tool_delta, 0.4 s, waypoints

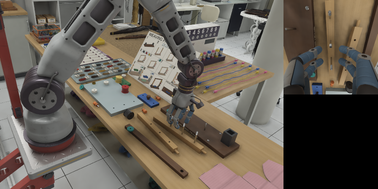R 203 572 773, 0 100 0, -75 0 -66, 41, tips 18 -29 147, 18 29 147, -18 29 147, -18 -29 147. Base. Camera 648, 4 51 86, 100 -8 0

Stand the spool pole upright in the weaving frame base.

R498500559500500500501t500501500i500499500m500499500r500501500 B500500500
